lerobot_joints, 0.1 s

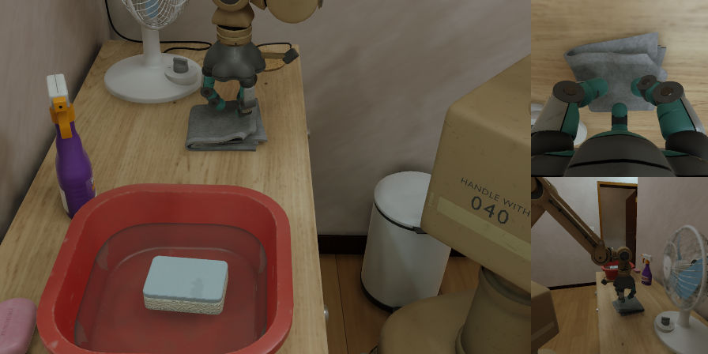R joints 56 48 139 0 90 -71, 361 -491 67, 0 0 -100, 97 26 0, 33, tips 0 -27 119, 23 13 120, -24 14 119. Torso joints 100. Camera 1014 226 624, -57 -56 -60, -71 70 3
{"j1.pos": 55.9, "j2.pos": 48.1, "j3.pos": 139.0, "j4.pos": -0.2, "j5.pos": 89.9, "j6.pos": -71.1, "grip.pos": 25, "thumb_x.pos": 0.0, "thumb_y.pos": -26.6, "thumb_z.pos": 119.4, "index_x.pos": 23.1, "index_y.pos": 13.3, "index_z.pos": 119.9, "middle_x.pos": -23.7, "middle_y.pos": 13.7, "middle_z.pos": 119.4, "t1.pos": 100.0}

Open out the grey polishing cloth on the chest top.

{"j1.pos": 56.0, "j2.pos": 50.1, "j3.pos": 141.4, "j4.pos": -0.2, "j5.pos": 90.0, "j6.pos": -71.2, "grip.pos": 24, "thumb_x.pos": 0.0, "thumb_y.pos": -26.7, "thumb_z.pos": 119.5, "index_x.pos": 23.3, "index_y.pos": 13.0, "index_z.pos": 120.1, "middle_x.pos": -23.8, "middle_y.pos": 13.3, "middle_z.pos": 119.5, "t1.pos": 100.0}
